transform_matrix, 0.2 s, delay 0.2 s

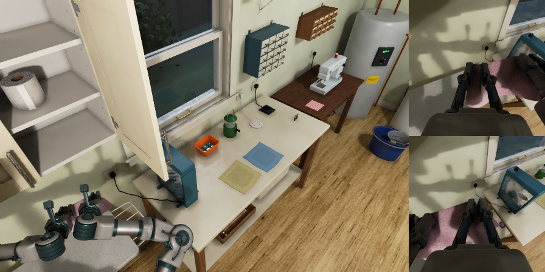R 525 -148 561, 90 5 -43, 6 -100 0, 9. L 489 -40 557, 90 8 -43, 9 -100 -1, 18. Base. Camera -185 -453 1421, 73 -16 -67, -24 -97 -3
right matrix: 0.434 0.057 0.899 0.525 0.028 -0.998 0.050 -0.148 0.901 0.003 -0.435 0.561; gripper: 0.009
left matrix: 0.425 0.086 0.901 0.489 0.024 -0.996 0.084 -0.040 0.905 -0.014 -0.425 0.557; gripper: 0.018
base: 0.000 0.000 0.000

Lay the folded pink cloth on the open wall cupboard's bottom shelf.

right matrix: 0.433 0.054 0.900 0.525 0.027 -0.999 0.047 -0.149 0.901 0.004 -0.434 0.598; gripper: 0.008
left matrix: 0.432 0.086 0.898 0.490 0.022 -0.996 0.085 -0.040 0.902 -0.017 -0.432 0.595; gripper: 0.014
